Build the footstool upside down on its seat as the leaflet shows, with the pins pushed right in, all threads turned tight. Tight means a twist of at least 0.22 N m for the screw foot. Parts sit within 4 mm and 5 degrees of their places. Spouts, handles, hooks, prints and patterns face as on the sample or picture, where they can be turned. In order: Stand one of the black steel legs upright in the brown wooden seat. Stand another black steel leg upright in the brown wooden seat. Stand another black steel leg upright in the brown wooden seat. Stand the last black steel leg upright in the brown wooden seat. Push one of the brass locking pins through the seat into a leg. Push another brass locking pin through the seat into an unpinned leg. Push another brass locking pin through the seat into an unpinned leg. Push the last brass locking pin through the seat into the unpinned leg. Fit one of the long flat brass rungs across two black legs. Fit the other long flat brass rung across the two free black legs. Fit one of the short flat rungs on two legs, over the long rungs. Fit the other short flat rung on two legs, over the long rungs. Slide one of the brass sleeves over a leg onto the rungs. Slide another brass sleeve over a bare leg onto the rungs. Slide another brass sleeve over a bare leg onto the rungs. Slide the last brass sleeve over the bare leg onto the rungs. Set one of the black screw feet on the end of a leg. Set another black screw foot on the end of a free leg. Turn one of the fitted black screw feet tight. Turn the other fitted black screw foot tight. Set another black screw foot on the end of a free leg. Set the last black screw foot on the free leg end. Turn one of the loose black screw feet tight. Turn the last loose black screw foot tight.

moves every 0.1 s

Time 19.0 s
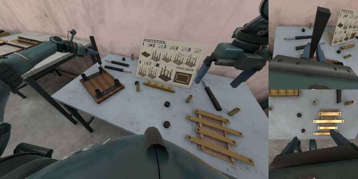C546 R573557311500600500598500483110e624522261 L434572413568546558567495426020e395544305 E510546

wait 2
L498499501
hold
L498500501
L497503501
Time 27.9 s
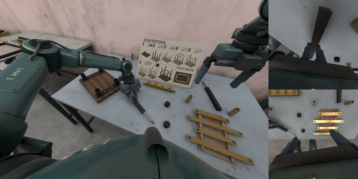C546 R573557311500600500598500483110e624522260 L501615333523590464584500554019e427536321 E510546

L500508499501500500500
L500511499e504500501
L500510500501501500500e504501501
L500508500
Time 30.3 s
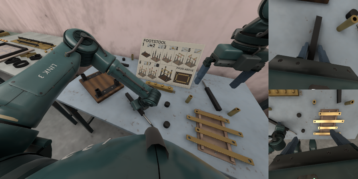C546 R573558311500600500598500483110e624522260 L501621334468584544583502556033e459530321 E510546

L498499500500501500500
L497498500500502499466
L498498500
hold
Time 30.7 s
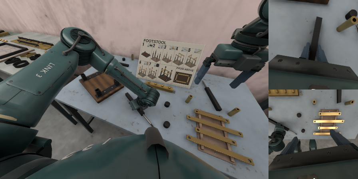C546 R573558311500600500598500483110e624522260 L500620334470584544584501554020e458529322 E510546

hold
hold
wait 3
L500492500
L499482501
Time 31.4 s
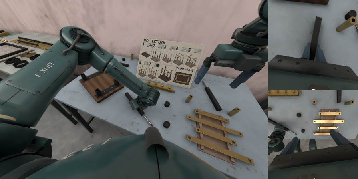C546 R573558311500600500598500483110e624522260 L500620334470584544584502554019e457528321 E510546

L492471504502497496500
L483465508504494492500
L469466515507489485500
L457472521509485479500e422492493
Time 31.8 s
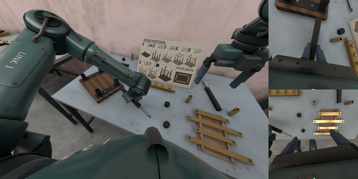C546 R573558311499600500598501483110e624522260 L491605338478585547576485563019e443520321 E510546

L449478525509483475500
L446480527509482473500
L447480529507481471500
L448481531505481471500e416524453
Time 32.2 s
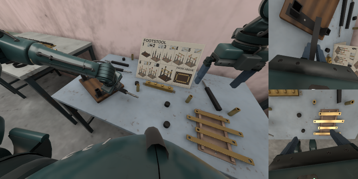C546 R573557311499600500598501483110e624522260 L470597350500585553545452576019e405522311 E510546

L450480535503481470500
L452480538502481469500
L457479543500482469500
L461479546499482469500
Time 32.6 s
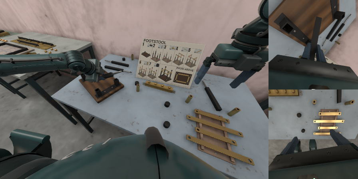C546 R573557311500600500598500483110e624522260 L452589366522579557500442581019e382532291 E510546

L465477550498483468500
L469477553496483468500
L474477556494485469500
L478478556493486470500
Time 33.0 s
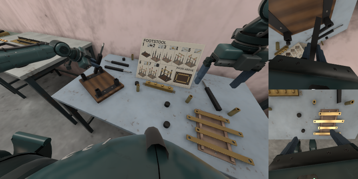C546 R573557311500600500598500483110e624522260 L440581386540571558462455581019e380534289 E510546

L480479555492487471500e519504525
L481481553491488472500
L484487548491491475500
L487496539492493479500
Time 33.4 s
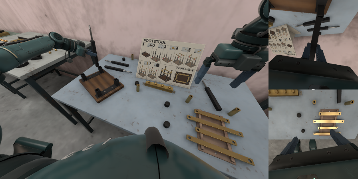C546 R573557311500600500598500483110e624522260 L431573410558557557435490576019e390538301 E510546

L493506524494496487500
L498512511497498494500
L500510503
hold
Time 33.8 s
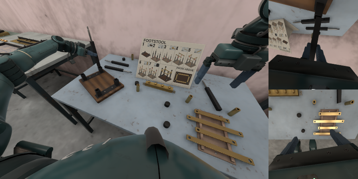C546 R573557311500600500598500483110e624522260 L430577415561555557433498574019e398543308 E510546

hold
hold
hold
L502500500501499498500
L502500500502499497500
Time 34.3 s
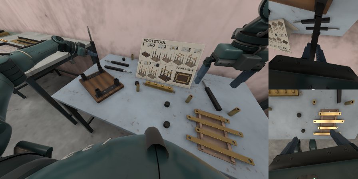C546 R573557311500600500598500483110e624522260 L430577415561555557433498574019e397543308 E510546

L501503500
L500505500
L500506500
L500505499
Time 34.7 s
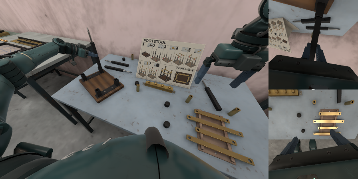C546 R573557311500600500598500483110e624522261 L431579415562552559432499573019e397544307 E510546

L500505499
hold
hold
L500501500
L500496500
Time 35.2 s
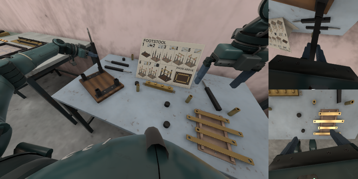C546 R573557311500600500598500483110e624522261 L430578415562552559432499573019e397544307 E510546

L499492500
L499488500
L500491499
hold
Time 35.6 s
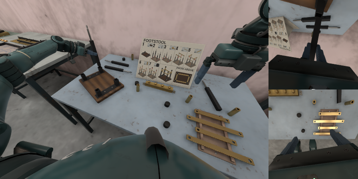C546 R573557311500600500598500483110e624522260 L430575415562552558432499573019e397543307 E510546

L500499500
hold
hold
L500503500
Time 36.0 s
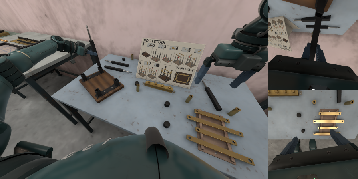C546 R573557311500600500598500483110e624522260 L430575415562552558432499573019e397543307 E510546

L500506500
L500508500
L500506500
L500506500
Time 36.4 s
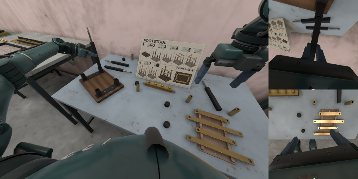C546 R573557311500600500598500483110e624522260 L430578415562552558432499573019e397544307 E510546

L500505500
hold
L500505500
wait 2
L500501500
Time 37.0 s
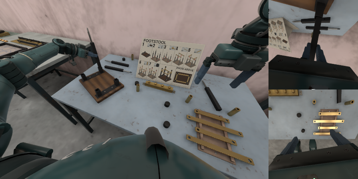C546 R573557311500600500598500483110e624522261 L430579415562552559432499573019e397545308 E510546

L500496500
L499492500
L499488500
L499491500
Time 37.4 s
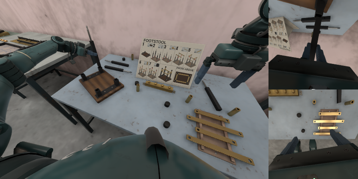C546 R573557311500600500598500483110e624522260 L430576415562552558432499573019e397544307 E510546

L500496500
hold
hold
L501502499
L501506499
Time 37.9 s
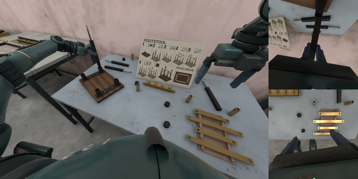C546 R573557311500600500598500483110e624522260 L430576415562552558432499573019e397543307 E510546

L501508500
L500507500
L501506500
L500506500
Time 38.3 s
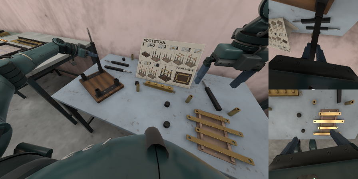C546 R573557311500600500598500483110e624522260 L430578415562552558432499573019e397545307 E510546

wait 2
L500506500499500500500
hold
L501505500
L500501500
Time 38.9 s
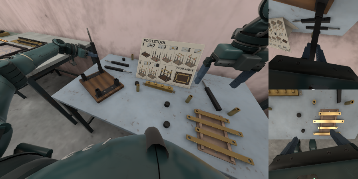C546 R573557311500600500598500483110e624522261 L430579415562552559432499573019e397545307 E510546

L500496500
L500492500
L500488500
L500491499
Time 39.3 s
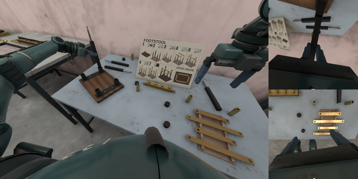C546 R573557311500600500598500483110e624522260 L430576415562552558432499573019e397544307 E510546

hold
hold
hold
L500502500500499500500
L500506500499499500500
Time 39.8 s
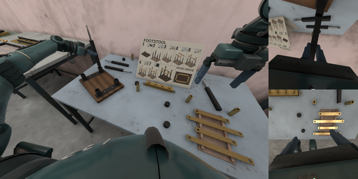C546 R573557311500600500598500483110e624522260 L430576414562552558432499573019e396543307 E510546

L500508500
L501508500
L501509499
L500510499
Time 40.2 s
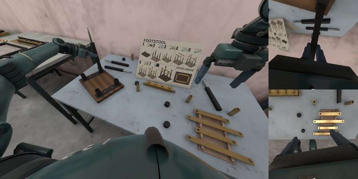C546 R573557311500600500598500483110e624522260 L431579414562553558431500573019e397545307 E510546

L499515500
L500519500
L500519500
L500517500
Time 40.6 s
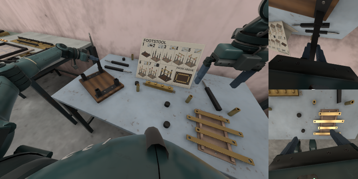C546 R573557311500600500598500483110e624522260 L430586414562553558431500573019e398549307 E510546

L500513500
L500510500
hold
hold
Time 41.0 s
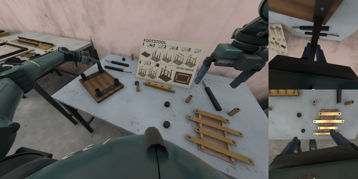C546 R573557311500600500598500483110e624522260 L431590415562553558431500573019e399551308 E510546

hold
L500501500500500501523
hold
hold
hold
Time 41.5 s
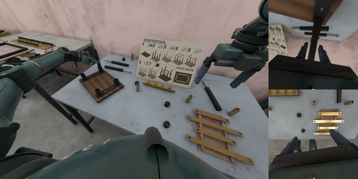C546 R573557311500600500598500483110e624522260 L430591415561553558431500573036e399551308 E510546

hold
hold
hold
hold
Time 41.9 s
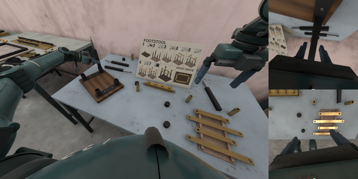C546 R573557311500600500598500483110e624522260 L431591415561553558431500573042e399551308 E510546

hold
hold
hold
hold
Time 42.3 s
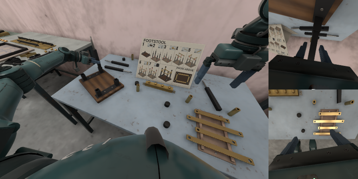C546 R573557311500600500598500483110e624522260 L430591415561553558431500573042e399551308 E510546

hold
hold
hold
hold
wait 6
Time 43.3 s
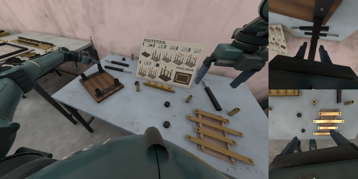C546 R573557311500600500598500483110e624522260 L430591415561553558431500573042e399551308 E510546

L497498497
L493494492
L485487486
L480482480
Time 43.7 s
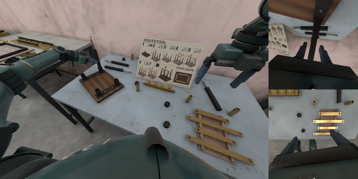C546 R573557311500600500598500483110e624522260 L426587411561553558431499573042e394549305 E510546

L477479478
L479480478
L484485483499500499500
L490490489
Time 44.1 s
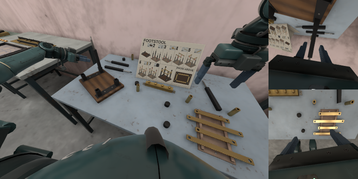C546 R573557311500600500598500483110e624522261 L418580403561553558431500572042e385546296 E510546

L496495496
L498499499
hold
hold
hold
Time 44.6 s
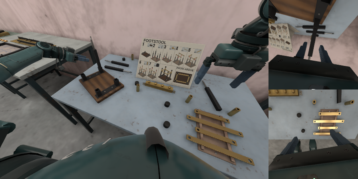C546 R573557311500600500598500483110e624522260 L418579402561553558431501572042e384545295 E510546

R499500500499501501500
R496501500498503503500
R492502499497506506500
R489503499496509509500
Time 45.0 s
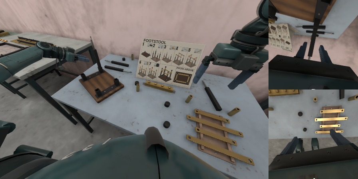C546 R571558311495600498598504478110e624523261 L418579402562553558431501572042e384545295 E510546

R487503499494511511500
R484502499492514513500
R480500499491517515500
R478498500488519517500
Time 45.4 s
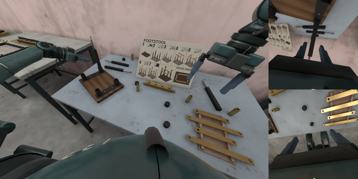C546 R563558311473596489587520455110e624525261 L418579402562553558431501572042e384545295 E510546

R476495502485522519500
R475492504482524520500
R475488506479527521500
R476484509476529523500
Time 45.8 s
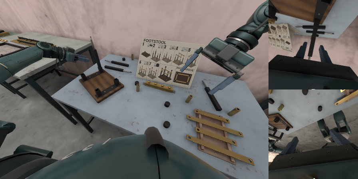C546 R553554313441579481558524422110e624529263 L418579402562553558431501572042e384545295 E510546

R478479513472530524500e502516500
R482474519467530526500e501520502
R487470525463531527500
R495467533459531528500
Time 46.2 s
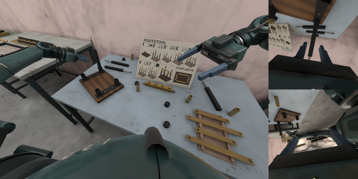C546 R547543321410541484514493401110e625536263 L418580402561553558431501572042e384545295 E510546

R504464540456531530500
R513462549454530533500
R525461559453530536500e500520499
R536462565454530538500e501519496
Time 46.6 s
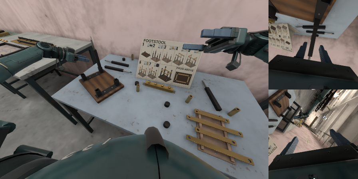C546 R554527343402492515494433426110e625543263 L418580402561553558431501572042e384545295 E510546

R546467566457530539500e502517494
R554472563460528539500e502514493
R561480558463526539500e501513495
R566489552465524540500
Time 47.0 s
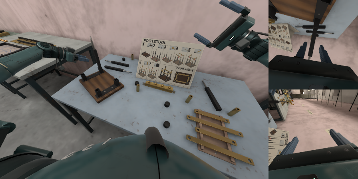C546 R574517365425467557516407467110e625549261 L418579402562553558431501573042e384545295 E510546

R566500544467522540500
R559507534470520539500
R547512525472518535500
R534515516475516531500
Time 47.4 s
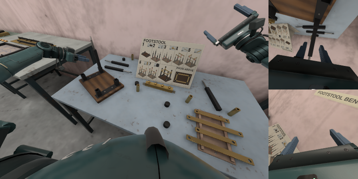C546 R600520381469471590565424498110e626550259 L418580402561553558431501572042e384545295 E510546

R527519511477515527500
R524526509477516525500e501499498
R527535510475518523500e500492503
R532547511472519521500e498488508
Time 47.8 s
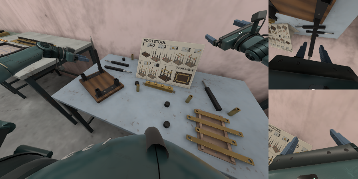C546 R611533386497498600588453502110e627550259 L418579402562553558431501572042e384545295 E510546

R534558511468518517500e495486514
R533558506468517513500e494482515
R529553498469515511500e494479514
R525546491471513510500e494480513
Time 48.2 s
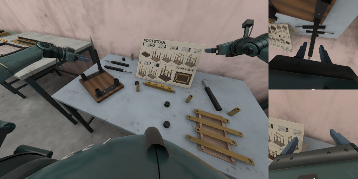C546 R624556387515542589596471497110e624543264 L418579402561553558431501572042e384545295 E510546

R521539485473511509500e493480512 Le500500499
R518531481474510509500e493480509
R515522478476509509500e493480509
R511516477479508509500e493480509
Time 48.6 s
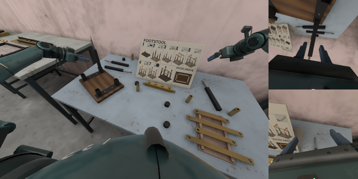C546 R631568379518573566598483493110e622535268 L418580402561553558431501572042e384545295 E510546

R509510477481507508500e493482507
R507505477484506508500e495484505
R504501479486504508500e495485504
R503498481488504507500e495486503
